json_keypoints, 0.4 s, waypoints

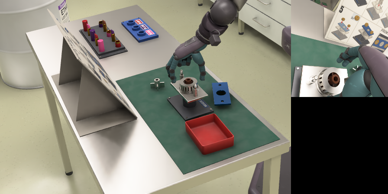R 555 0 110, 0 0 -100, 88 -47 0, 73, tips 15 3 125, 24 90 126, 6 91 126, -10 40 66, -22 39 59. Base. Camera 1104 1179 903, -27 -79 -55, -92 38 -10
{"arm": {"points": [554.8, 0.0, 230.3, 513.6, 21.7, 110.4, 595.5, -21.7, 110.2], "thumb": [14.9, 2.8, 124.6], "index": [23.7, 90.5, 125.5], "middle": [6.4, 90.5, 125.7], "ring": [-9.8, 39.9, 65.7], "little": [-21.5, 38.9, 59.3]}, "base": [0.0, 0.0, 0.000]}

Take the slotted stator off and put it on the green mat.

{"arm": {"points": [554.5, -0.7, 219.7, 516.8, 19.2, 99.7, 592.4, -20.7, 99.8], "thumb": [14.8, 6.8, 124.6], "index": [23.7, 86.5, 125.5], "middle": [6.4, 86.0, 125.7], "ring": [-9.8, 39.8, 65.7], "little": [-21.0, 38.9, 59.0]}, "base": [0.1, 0.0, 0.000]}
